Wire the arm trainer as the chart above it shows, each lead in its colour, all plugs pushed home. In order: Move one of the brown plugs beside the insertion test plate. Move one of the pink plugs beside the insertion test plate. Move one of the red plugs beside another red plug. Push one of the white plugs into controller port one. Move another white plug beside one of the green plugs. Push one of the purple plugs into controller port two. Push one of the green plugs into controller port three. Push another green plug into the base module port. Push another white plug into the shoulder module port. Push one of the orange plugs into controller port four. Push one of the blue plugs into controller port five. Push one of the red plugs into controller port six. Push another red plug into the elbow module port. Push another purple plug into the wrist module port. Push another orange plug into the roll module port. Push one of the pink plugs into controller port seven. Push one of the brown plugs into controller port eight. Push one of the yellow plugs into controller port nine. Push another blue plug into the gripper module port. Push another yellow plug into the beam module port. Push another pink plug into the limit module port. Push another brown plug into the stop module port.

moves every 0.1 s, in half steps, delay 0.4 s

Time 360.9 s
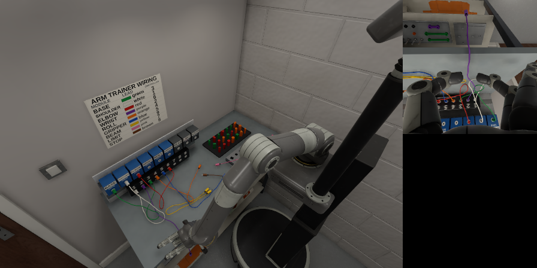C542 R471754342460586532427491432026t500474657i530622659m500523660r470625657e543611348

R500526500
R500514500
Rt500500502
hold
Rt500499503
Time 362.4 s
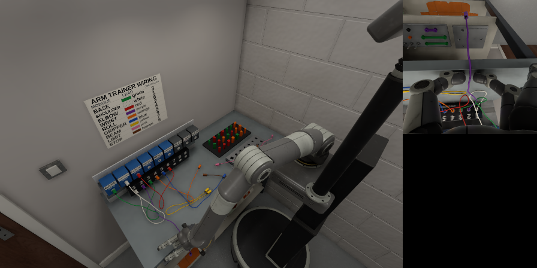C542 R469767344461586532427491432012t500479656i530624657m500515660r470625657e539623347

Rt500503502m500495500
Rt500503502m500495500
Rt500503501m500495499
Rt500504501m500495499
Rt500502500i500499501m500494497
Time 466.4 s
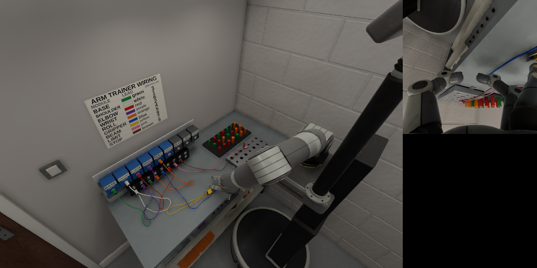C542 R542761414517587547404503529026t500474658i530625657m500524660r470623659e548613339

R503484510
R496468504500502500500
R476458501500510502500
R452454499503520506500
R429462498505528506500
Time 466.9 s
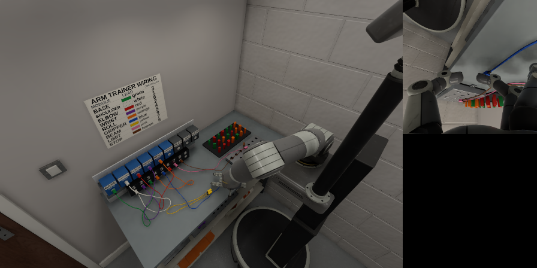C542 R545760420517587547404503529026t500474658i530625657m500524660r470623659e545613344

R419476497505532506500
R417490499505532506500
R422500501505530506500
R426508500505528506500
R431514498503526506500
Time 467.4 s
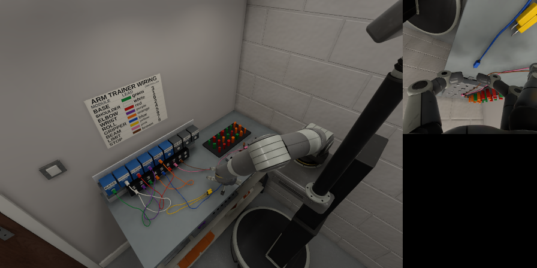C542 R535750420520587545409499542026t500474658i530625657m500524660r470623659e548606344

R447512498503520506500
R464508500502512504500
R484504500500506504500
R496502500500502502500
hold
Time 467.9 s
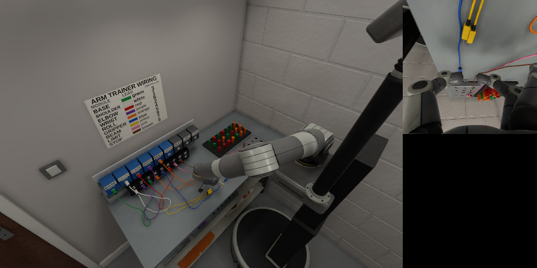C542 R514750419529586542425493566026t500474658i530625657m500524660r470623659e542616346

hold
R504506500500504500500
R508512499500510500500
R510518501500516500500
R514522500500520500500
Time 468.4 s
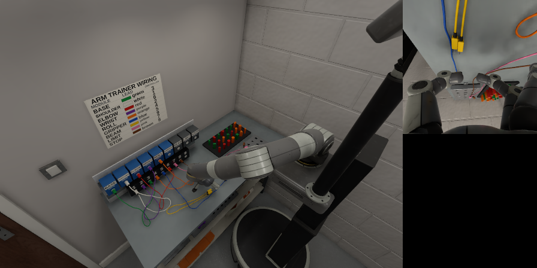C542 R509752419530586541430491571026t500474658i530625657m500524660r470623659e540620347

R516526500500520500500
R516526498500520500500
R512528499498518500500
R510532499498514500500
R504532500500508502500
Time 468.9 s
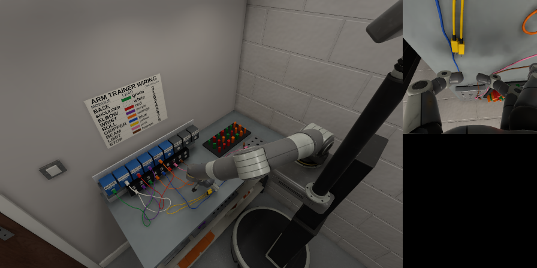C542 R511755419534586538438491578026t500474658i530625657m500524660r470623659e538623349

R498526498
R491514491500500500500
R484504486
R482500486
R482500486
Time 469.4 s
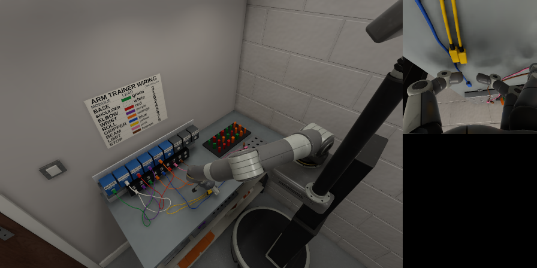C542 R514764419539586532450491586026t500474658i530625657m500524660r470623659e535630352

R480500484
R480500484
R482500486
R487500489
hold
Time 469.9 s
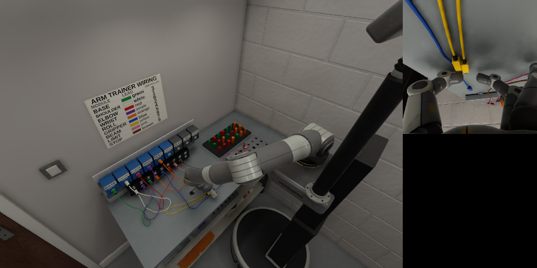C542 R510765415539586532450491586026t500474658i530625657m500524660r470623659e535633351

R504500502
R508500503
R508500501
hold
R502498500
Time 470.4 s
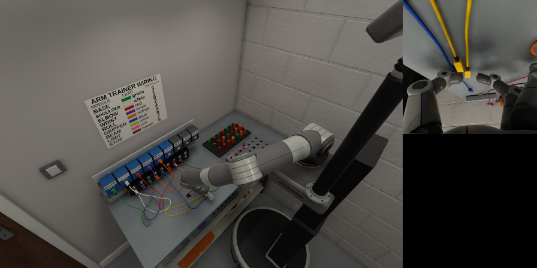C542 R506766412539586532450491586026t500474658i530625657m500524660r470623659e535634351

hold
hold
Rt500504500m500496500r500502498
Rt500505500m500495500
Rm500495500
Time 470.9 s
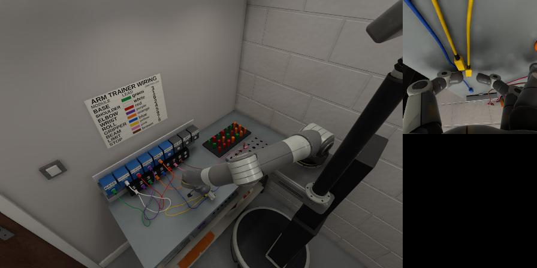C542 R508766412539586532450491586026t500474658i530625657m500524660r470623659e535633351

Rt500504500m500495500
Rt500503500m500495500
Rt500503500m500495500
Rt500504500m500495500
Rt500504499m500495500
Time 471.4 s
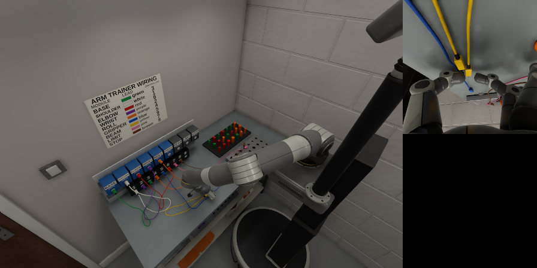C542 R508765412539586532450491586016t500479658i530625657m500519660r470622660e535633351

Rt500504499m500495500
Rt500500499m500499499
Rt500502498i500498502m500496497r500502499
Rt500504497i500493506m500493495r500498502
Rt500505497i500493506m500492495r500493506
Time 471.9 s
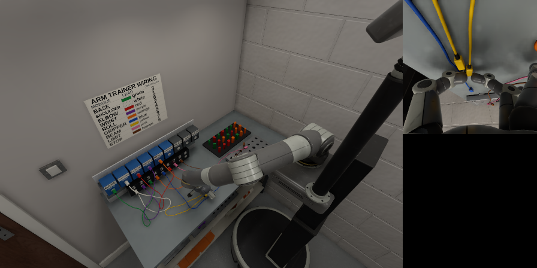C542 R508765412539586532450491586006t500483658i530625657m500512661r470622660e535633351

Ri500492506r500492506
Rt500506497i500492506m500491495r500492506
Ri500492506r500492506
Ri500492505r500492505
Ri500492505r500493504
